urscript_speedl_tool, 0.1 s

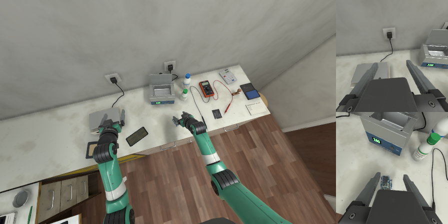R 76 741 264, -28 78 56, 89 -1 46, 64. L -283 575 213, -23 54 81, 96 0 27, 80. Base. Camera 1686, 0 93 36, 100 0 0

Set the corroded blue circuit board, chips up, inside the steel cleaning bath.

speedl(in_tool([-0.086, -0.022, 0.097, 0.13, -0.24, -0.11]), a=5) # right
rq_move(51) # right
speedl(in_tool([0.000, 0.000, 0.000, 0.00, 0.00, 0.00]), a=5) # left
rq_move(0) # left
set_base([0.000, 0.000, 0.00])
